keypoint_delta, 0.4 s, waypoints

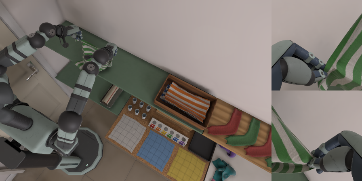R -96 708 553, 6 97 24, 25 -25 93, 0, tips 10 37 105, 18 41 105, 3 42 107, -10 38 102. L -286 718 664, 16 97 18, -63 24 -74, 0, tips 10 -34 105, 18 -41 105, 3 -43 107, -11 -38 102. Base. Camera 1431, 5 91 42, 100 -6 0

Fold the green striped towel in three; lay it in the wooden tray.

R501500500t507531482i497480490m501487493 L494500503498500503496500504t503495499i499504499m500505498r500500500 B500500500
